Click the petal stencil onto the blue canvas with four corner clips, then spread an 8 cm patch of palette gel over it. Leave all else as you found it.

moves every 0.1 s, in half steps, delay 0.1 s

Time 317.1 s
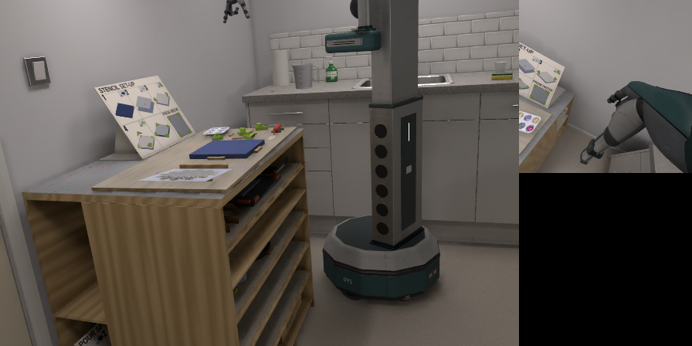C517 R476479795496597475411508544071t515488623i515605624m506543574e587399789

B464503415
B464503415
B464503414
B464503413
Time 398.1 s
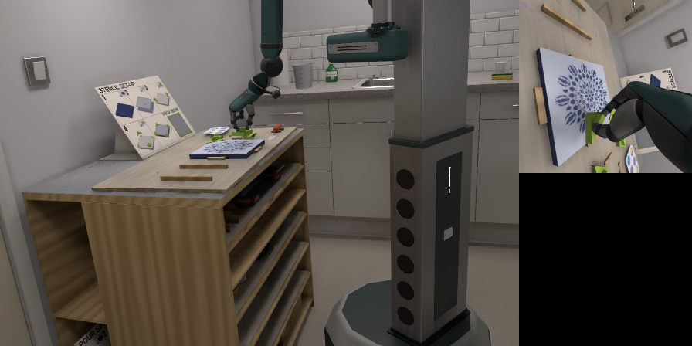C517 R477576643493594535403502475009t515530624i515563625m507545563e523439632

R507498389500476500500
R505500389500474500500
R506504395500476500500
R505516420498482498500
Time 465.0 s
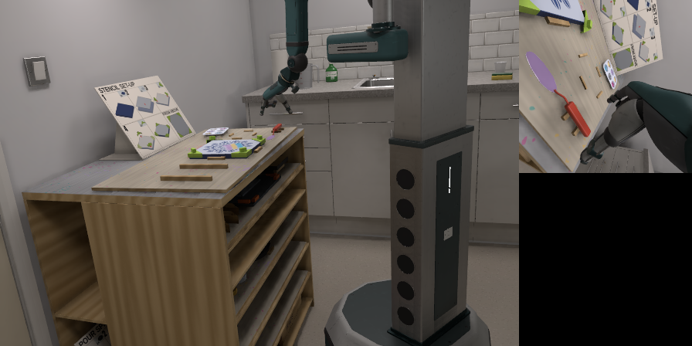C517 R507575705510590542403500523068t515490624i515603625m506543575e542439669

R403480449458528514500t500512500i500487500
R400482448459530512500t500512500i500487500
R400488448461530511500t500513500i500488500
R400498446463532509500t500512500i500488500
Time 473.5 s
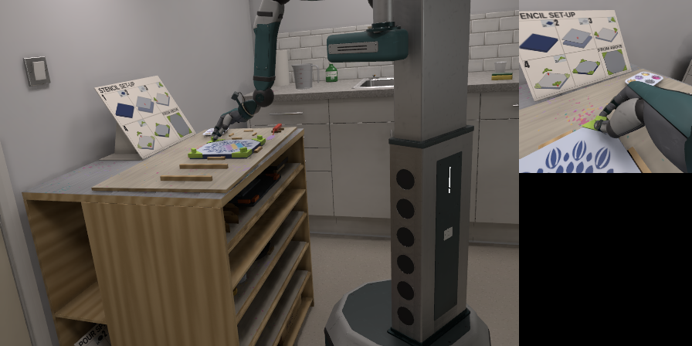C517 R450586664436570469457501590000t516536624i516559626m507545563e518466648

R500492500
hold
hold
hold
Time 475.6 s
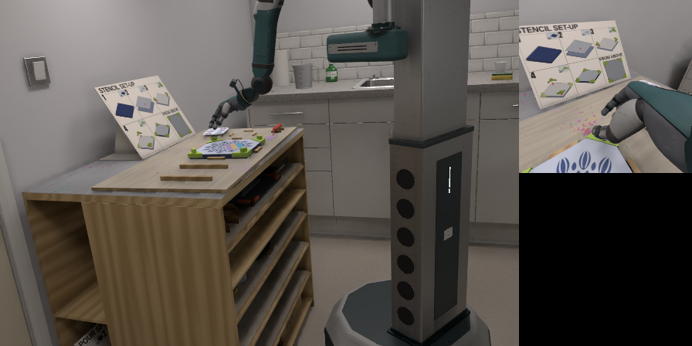C517 R450576665436571469457502590014t515526624i515568626m506544572e520456647

Rm500500501
hold
Rt500496501i500505501m500500505
Rt500485502i501516502m499505523
Rt500473501i504529501m497528544
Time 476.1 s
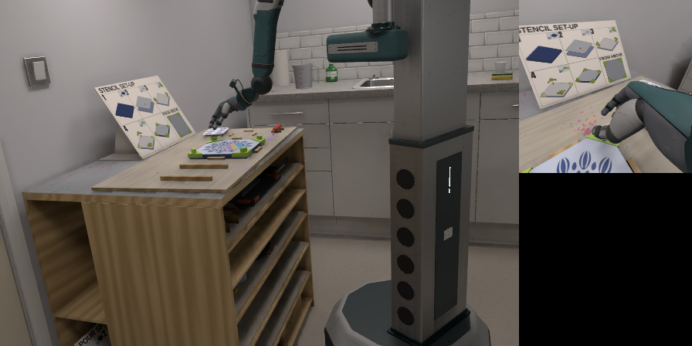C517 R450576664436571469457502590015t515526624i515568626m506544575e520456647

Rt501469499i508531498m498555545
Rt501475497i508522497m500551528
Ri505511497m503537508
Rt500494498m503517499
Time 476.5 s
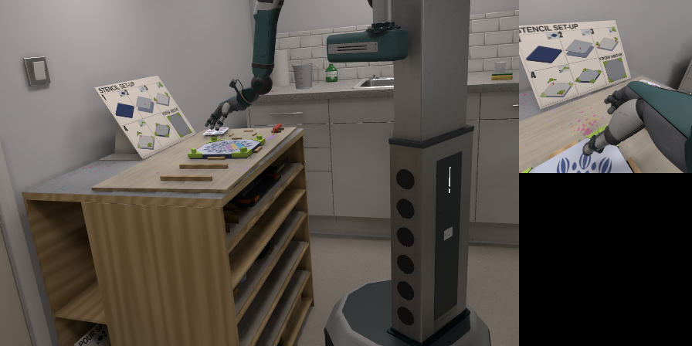C517 R450576664436571469457502590086t515494625i522602626m504589626e520456647

hold
R505498503502500498500t500505501i500495500m501494499
R530498521518492488500t500516501i500488500m500487500
R559498542535482479500t500516501m500487500
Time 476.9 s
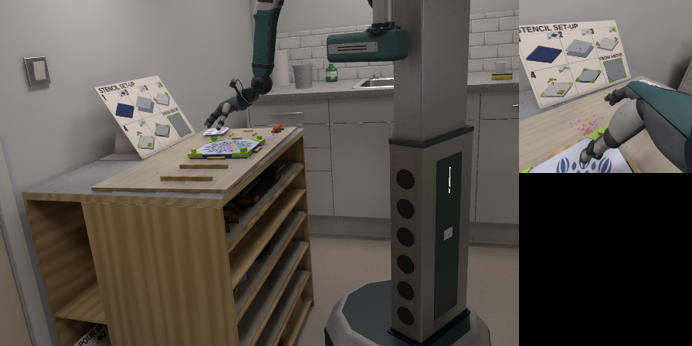C517 R451576665438572469457501590095t515491624i523600626m507601625e521455648

R573500551544476473500t500513500m500487500
R575500553543474469500t500511500i501492499m500488500
R575500553541474468500t500513500i500487500m500488500
R577502552541474468500t500513500i500487500m500488500
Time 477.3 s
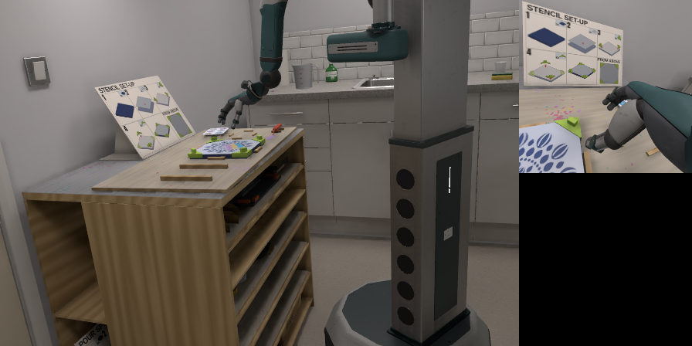C517 R464577675455588483443486581066t515507624i524590625m507586625e525450653

R577502552539472468500t500511500i500488500m500488500
R577502552538472466500t500499500i500499500m499500500
R575502553536470465500t500503500i500498500m500499500
R578504554536470463500i500496500m500497500
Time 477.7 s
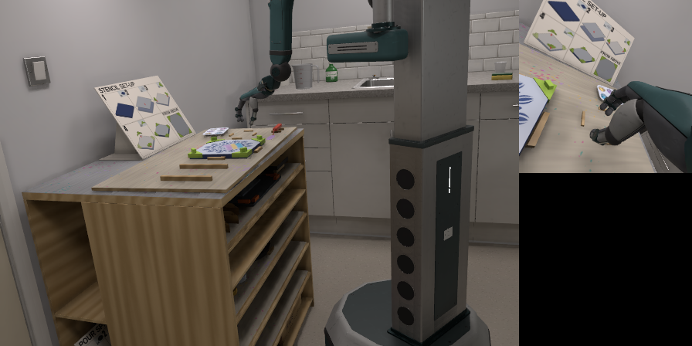C517 R481577686478598503425481563040t515519625i524576625m506574625e531445660

R578504554534470463500i500495500m500495500
R578504554532470463500t500504500i500495500m500496500
R578506554530470464500i500499500m500499500
R571506550526472467500t500506499i500498500m500498500
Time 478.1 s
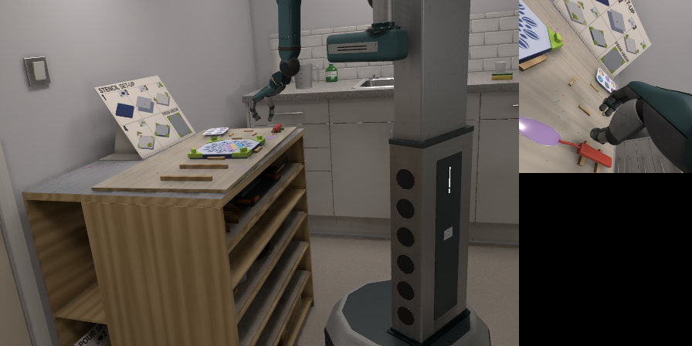C517 R498578698501597525409490540035t515521625i524572625m506571625e537442666

R547502534516482479500t500502500i500499500m500499500
R521500516506492491500t500499500
hold
R503500504
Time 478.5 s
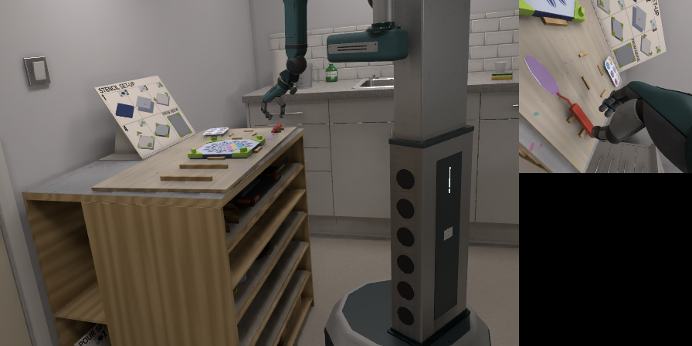C517 R508579705512592538404501527030t515525624i524571625m506570625e542442670

R502500502500500500500
hold
R500504500
R500522500
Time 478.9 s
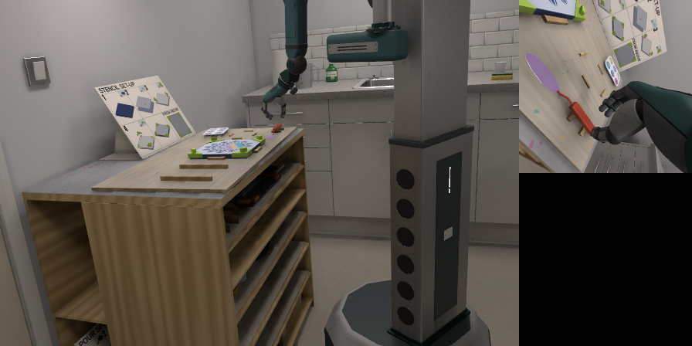C517 R509579705512592538404502527032t515523624i524571625m506570625e542442671

R500542500
R500552500
R500550500t500505500i500496500m500496500
R500530500
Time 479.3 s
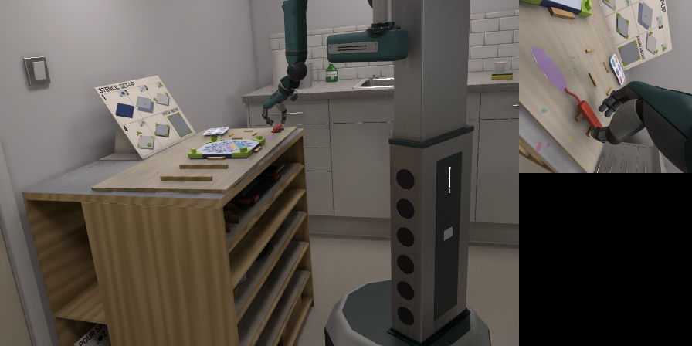C517 R509586705512592538404502527032t515523624i524571625m506570625e540448673

R500510500t500505500i500496500m500495500
Rt500504500i500496500m500495500
Rt500504500i500496500m500495500
Rt500504500i500495500m500495500
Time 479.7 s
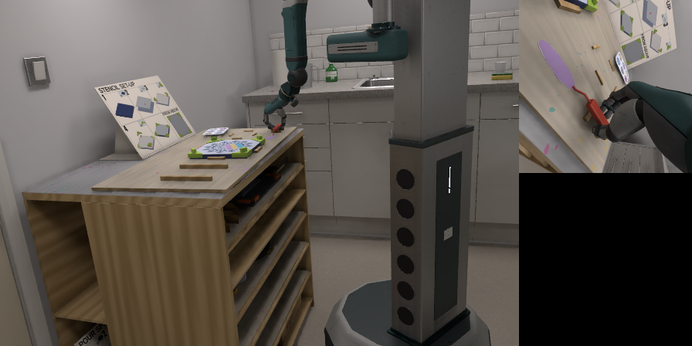C517 R509590705512592538404502527022t516528624i524566625m506565625e539452674

Rt500504500i500495500m500495500
Rt499500500i500495500m501500500
Rt500501500i500499500m500499500
Rt500509497i499497499m500496498
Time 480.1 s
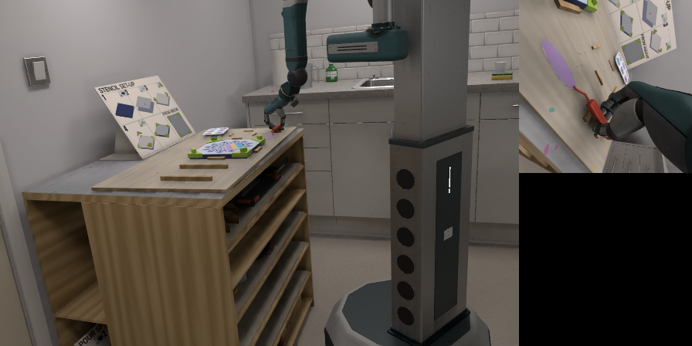C517 R509590705512592538404502527015t516530625i524561626m506561626e539452674

Rt502517495i499495498m499492497
Rt502521493i499492497m499491496
Ri499491497m499491496
Rm499490496
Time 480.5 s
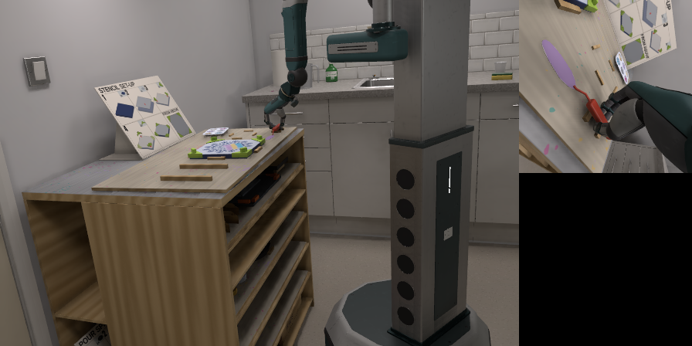C517 R509590705512592538404502527013t516533624i524561625m506560625e539452674

hold
Rm500490496
hold
R500494500
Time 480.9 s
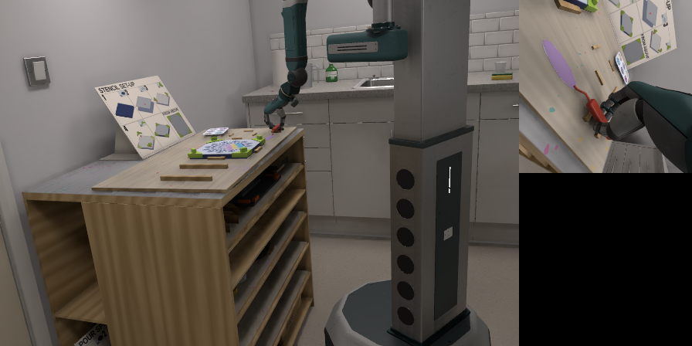C517 R509590705512592538404502527012t516533624i524561625m506560625e539452674

R500464500
R498432502
R490416510504496499500
R475420521508492500500
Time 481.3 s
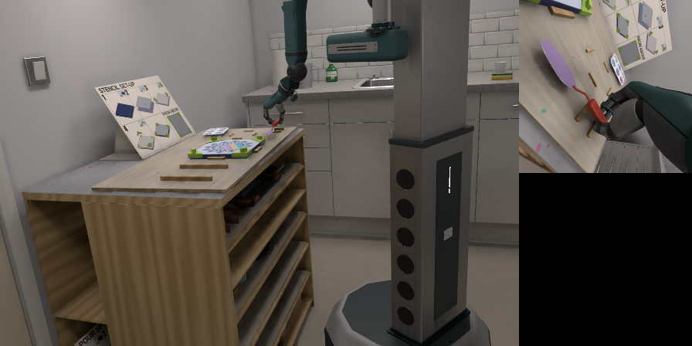C517 R508580706512591539404501526012t516533624i524561625m507560625e542442671

R452442538516488501500
R433464554523482502500
R424478561527480501500
R422480562529480501500
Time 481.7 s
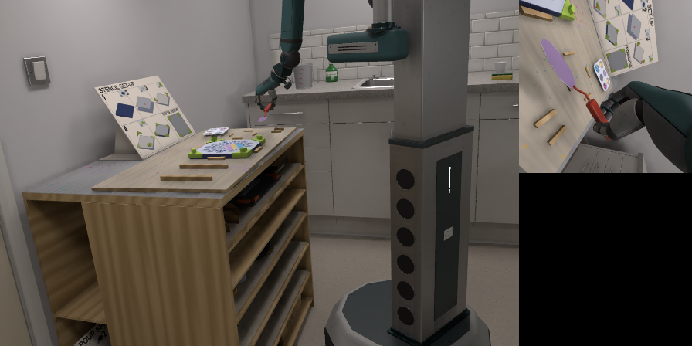C517 R497569715507586551401498516012t516533624i524561625m507560625e542439669

R422480562529482503500
R422480562529482503500
R422482562531484502500
R422482562531484500500
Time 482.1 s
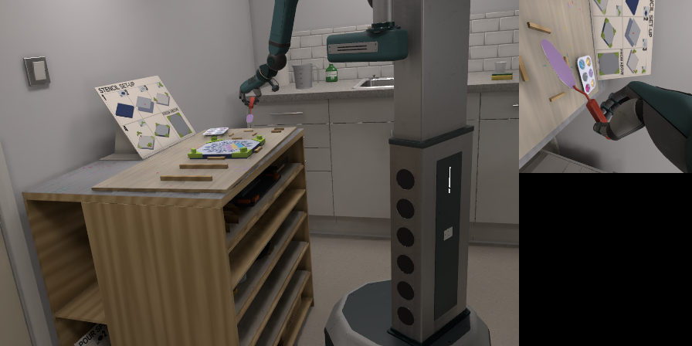C517 R483565727499575566400496504012t516533624i524561625m507560625e539444670

R420482562531484500500
R420482562531486500500
R420482562533486502500
R422482560533488502500
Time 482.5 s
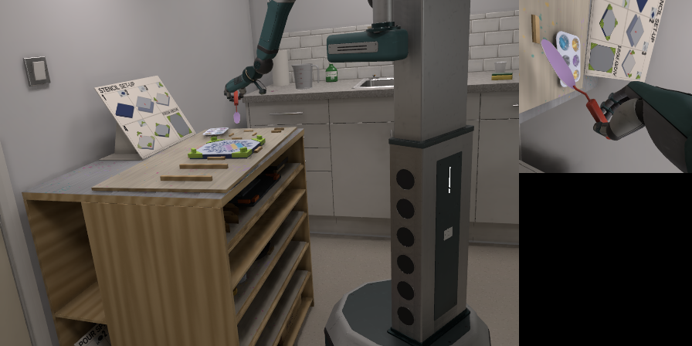C517 R466561742492559580400497492012t516533624i524561625m507560625e536454672

R424482559531488500500
R429484554529490501500
R451490534520494500500
R478496512
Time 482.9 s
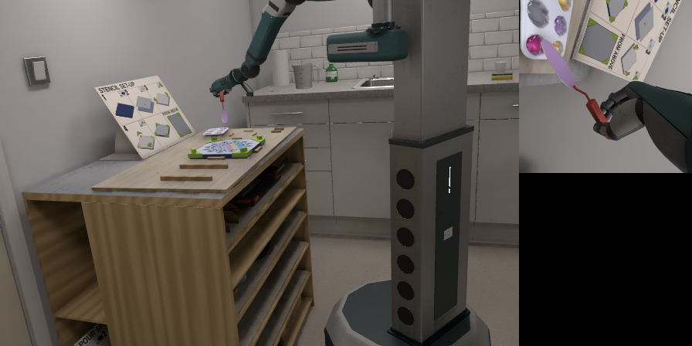C517 R450556755485540590401499484012t516533624i524561625m507560625e533469673

R494498501
hold
hold
R500512498502500500500
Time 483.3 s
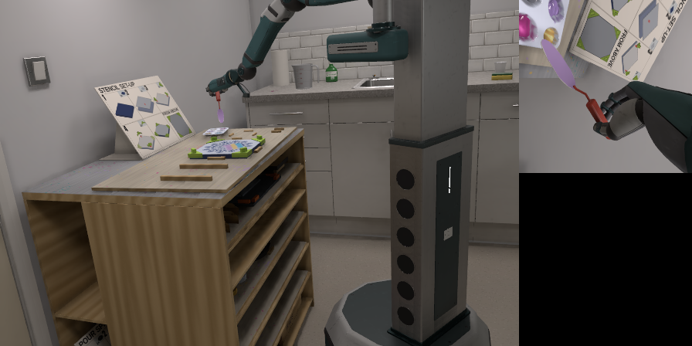C517 R447556757484537592402500483012t516533624i524561625m507560625e533472673

R501524494502498498500
R500530492
R500528492502498498500
R501528494
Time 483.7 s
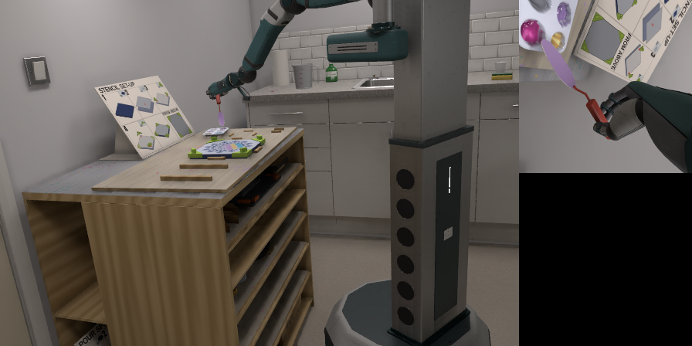C517 R447559756483536592402501482012t516533624i524561625m507560625e532475673

R501524496
R506516497
R508506499
R506500497
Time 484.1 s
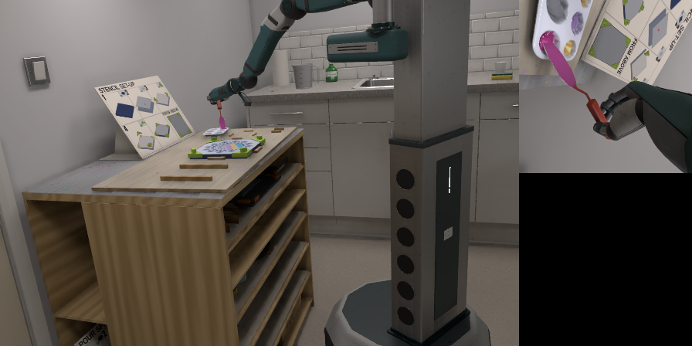C517 R448564755483536592402502481012t516533624i524561625m507560625e532479673

R503498493
R497498493
R493500493
R491502498
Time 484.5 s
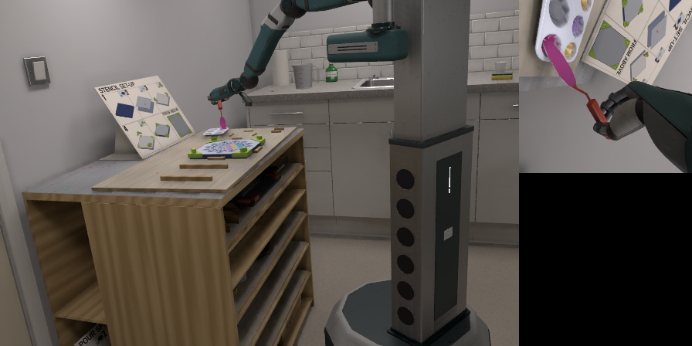C517 R448564754483536592402502481012t516533624i524561625m507560625e532478673

R492500501500500500500
R495500505
R497498507i498490497
R503490504
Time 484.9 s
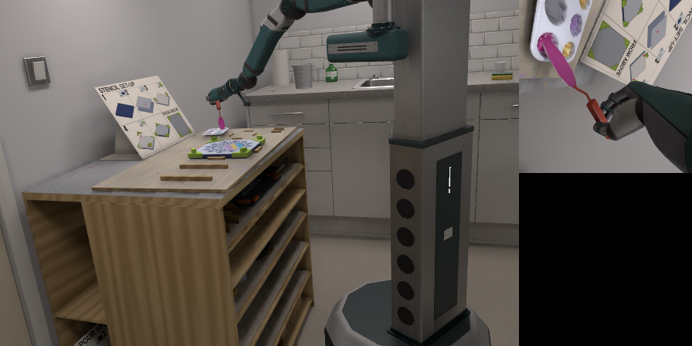C517 R447564754483536592402502481012t516533624i524560625m507560625e532479673

R506474501
R507452493494502499500
R504438481485502499500
R500456447485498497500
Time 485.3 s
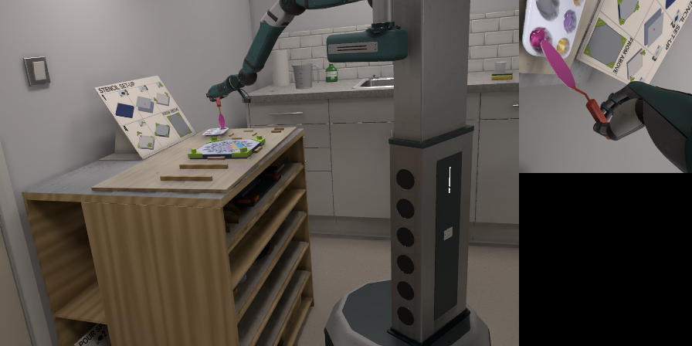C517 R447560754483537591402502481012t516533624i524560625m507560625e532473673

R500486413487494498500
R501504396487492498500
R500506394489490498500
R500506394489490498500
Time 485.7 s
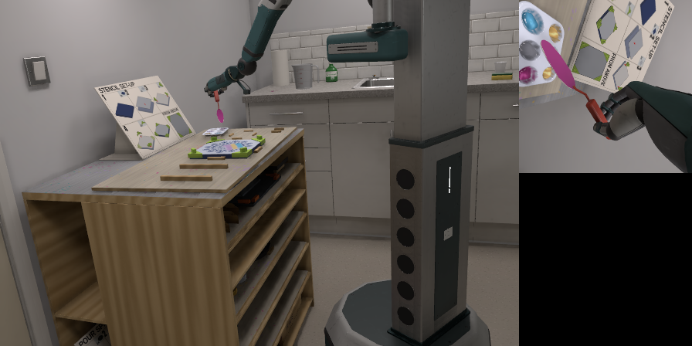C517 R447555738480547586403501477012t516533624i524560625m507560625e531459667

R500506394489490498500
R500508392489490496500
R498508393489488496500
R498506393489488496500
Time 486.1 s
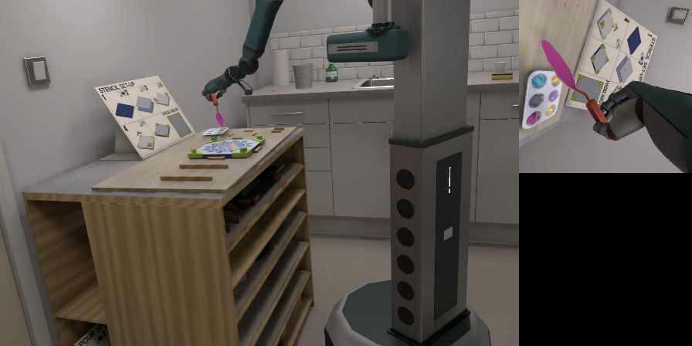C517 R447556715475553581405501470012t516533624i524560625m507560625e528451659

R498506394489488496500
R500508392489488496500
R500506392489488496500
R500506392491486496500
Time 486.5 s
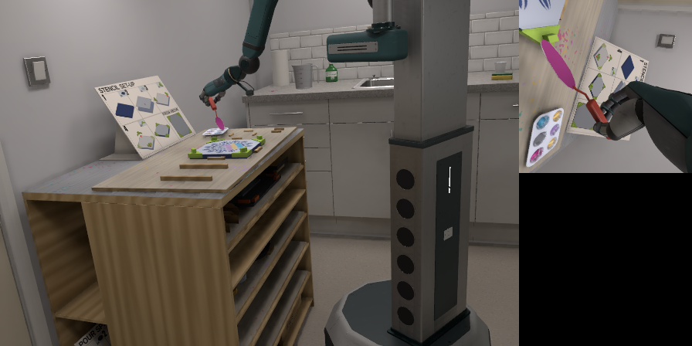C517 R447558693470560574408500462012t516533624i524560625m507560625e526445650

R498506393491486496500
R498508393491486496500
R498508393491486494500
R499516398488488492500
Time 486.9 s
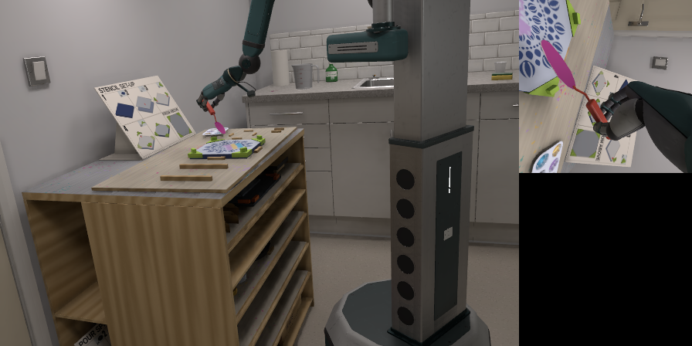C517 R446560670465565567412500453012t516533624i524560625m507560625e524442640

R501528410486492492500
R502546449486500492500
R505558485486506492500
R504544501491508494500
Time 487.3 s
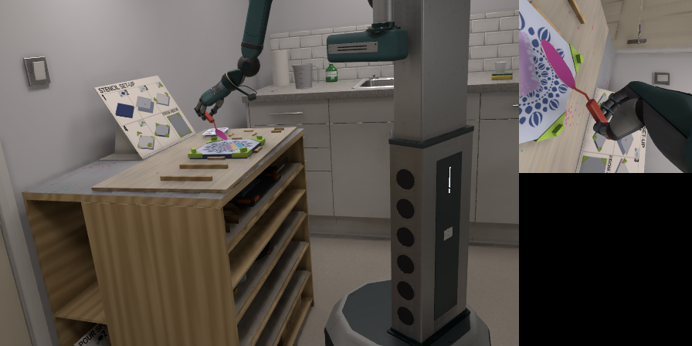C517 R447566653465573559414501448012t516533624i524560625m507560625e521443633

R502518502495504497500
hold
R500500500
hold
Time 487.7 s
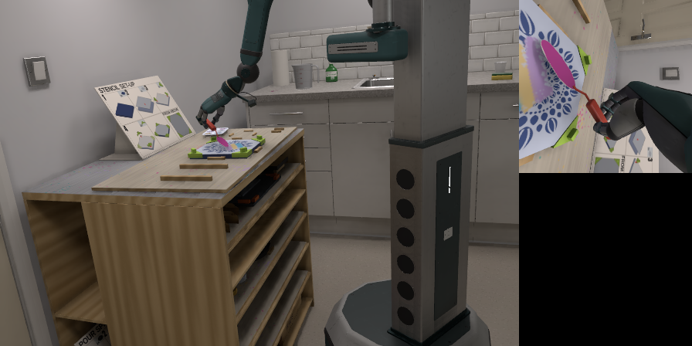C517 R447572653469576557413501451012t516533624i524560625m507560625e520447634

R500500500
hold
hold
hold
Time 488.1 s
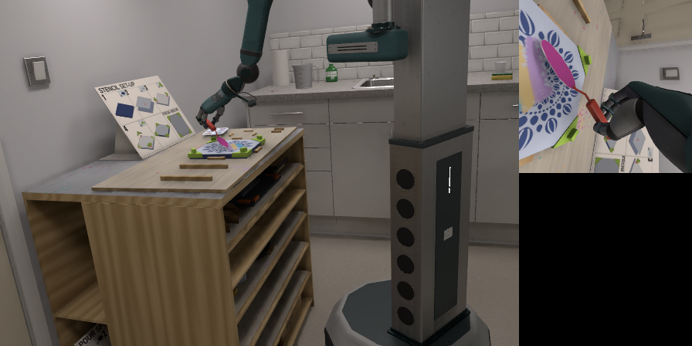C517 R447572653469576557413501451012t516533624i524560625m507560625e520447633

hold
hold
R503512504496504499500
R505524507493506497500
R506532509491508496500
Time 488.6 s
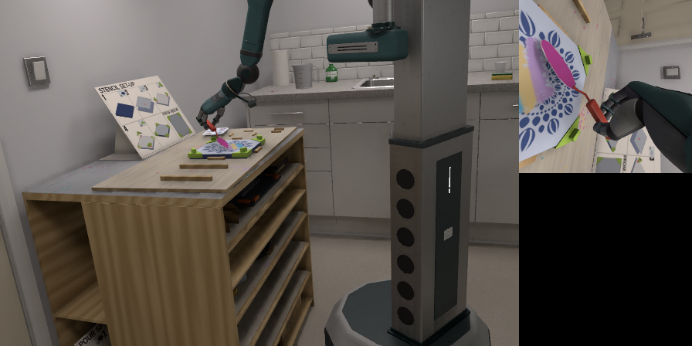C517 R448573654470577556412501453012t516533624i524560625m507560625e519448634

R507530513493508497500
R505518528496508499500
R504506544498510498500
R502500555500510500500
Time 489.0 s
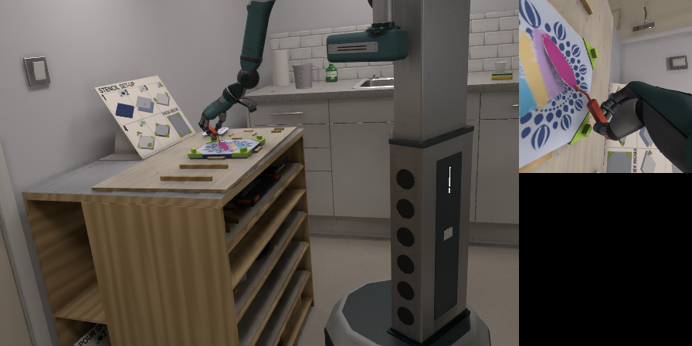C517 R449578658475580554409501458012t516533624i524560625m507560625e518452636

R503500557500510500500
R503498557500510500500
R503498557500510500500
R505500558500510500500
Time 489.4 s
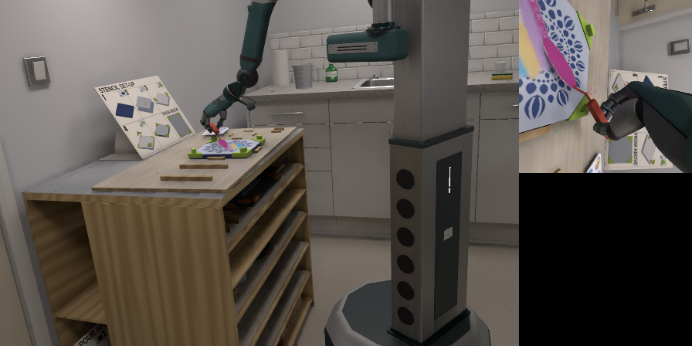C517 R449578669480580556406501465012t516533624i524560625m507560625e520453642

R502500555500510500500
R498500533
R493500505502500500500
R494498477502496502500
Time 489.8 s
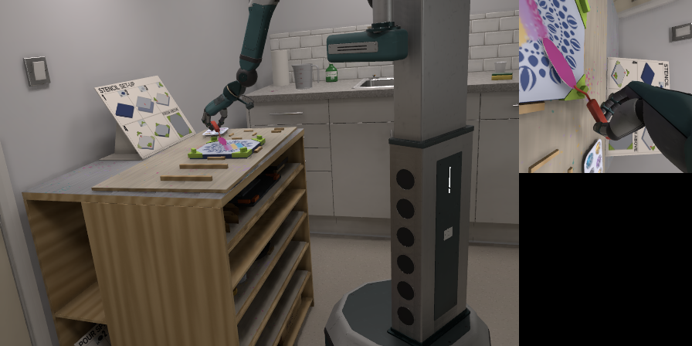C517 R449578678483581557405501470012t516533624i524560625m507560625e521454646

R498498456500492502500
R500500447500490500500
R498500447500490500500
R498500445500490500500
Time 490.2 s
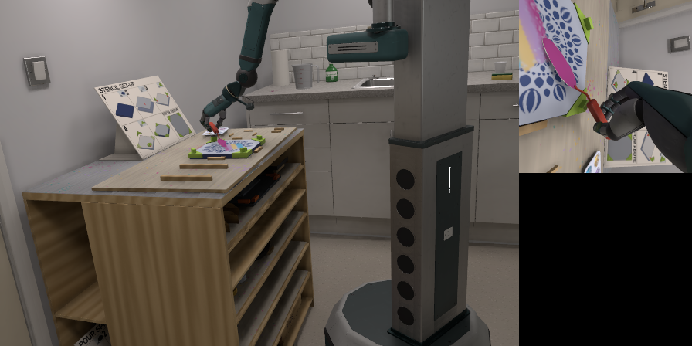C517 R449578669479580556407501464012t516533624i524560625m507560625e520453643

R498500445500490500500
R499500443500490500500
R498500447500490500500
R494500467
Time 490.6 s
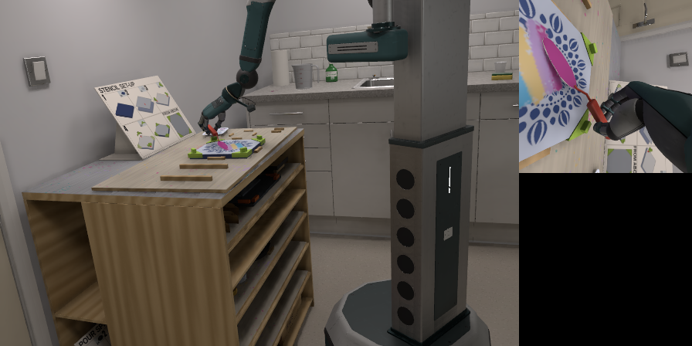C517 R448578658475580554409501458012t516533624i524560625m507560625e518452637

R492500489
R495500517500504500500
R500500541500508500500t503518494i498490496m499490495
R502500553500510500500
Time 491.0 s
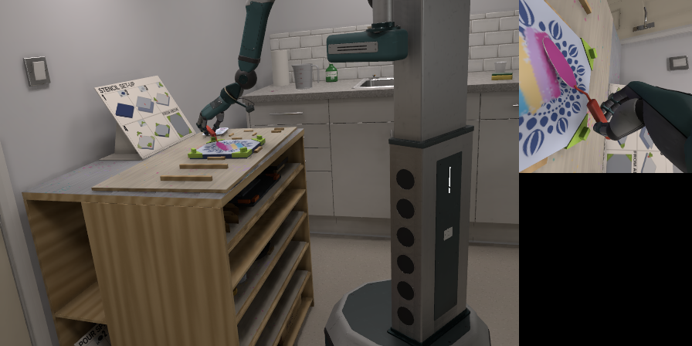C517 R447578657475580554410501457012t516533624i524560625m507560625e518452636

R502500555500510500500
R502500555500510500500
R503498557500510500500
R503500557500510500500
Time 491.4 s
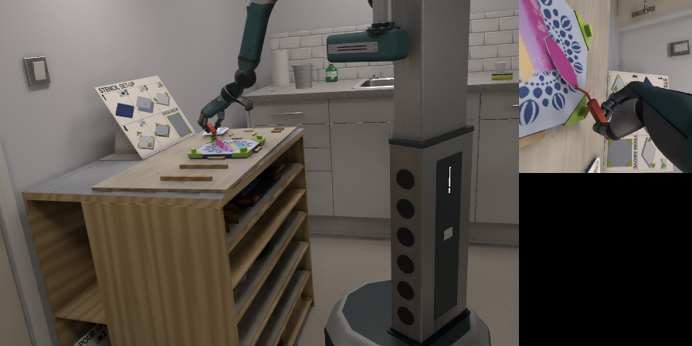C517 R447578668479580556407500464012t516532624i523560625m507560625e519453641

R502500553500508500500
R497500529
R494498503
R494498469502494500500
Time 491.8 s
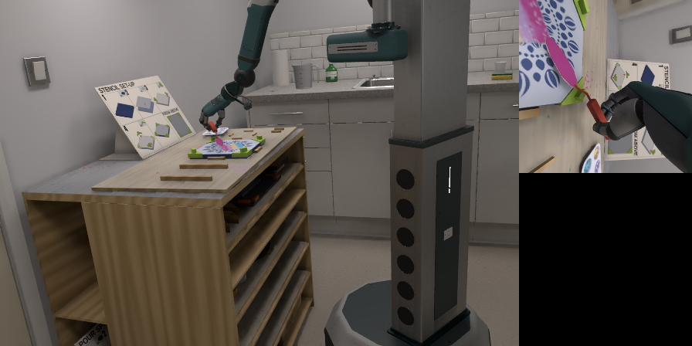C517 R447579676482580556405501468012t516532624i523560625m507560625e520455646

R495498444502490500500
R497500433500488500500
R499500429500488500500t501519494m499491496
R499500429500488500500
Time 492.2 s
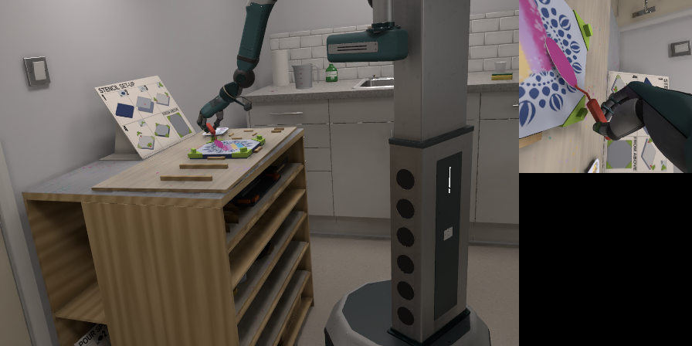C517 R446578665478580555408501462012t516532624i523560625m507560625e519454641

R498500435500488500500
R494500456
R491500485
R494500523500504500500
